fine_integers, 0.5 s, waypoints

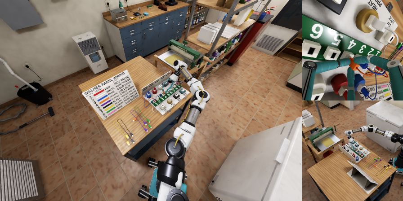R 259 -746 68, 33 53 -78, 39 67 63, 11, tips 0 -12 200, 12 2 197, -11 2 197. Base. Head -71 56. Camera 178 -77 901, 18 -53 -83, -95 -32 0
25920,-74611,6756,7397,26984,9482,1054,0,-1161,19977,1205,219,19711,-1096,205,19746,0,0,0,-12465,9748

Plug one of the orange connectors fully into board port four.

25895,-74616,5802,7434,27028,9443,1351,0,-1136,19969,-1192,-538,18825,1373,-648,18772,8,8,1,-12465,9748
